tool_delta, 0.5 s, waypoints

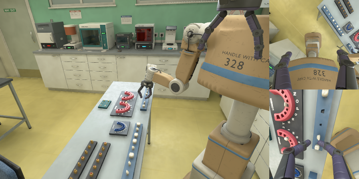R 53 596 1009, -22 97 3, 97 22 -12, 18, tips 0 -17 146, 0 17 147. L 253 103 425, 0 100 0, -65 0 76, 126, tips 0 75 146, 0 -74 147. Base. Camera 679, -1 46 89, 100 3 0

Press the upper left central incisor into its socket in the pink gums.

R500511509500502506500t500500500i500500499 L501500500500500500500 B500500500
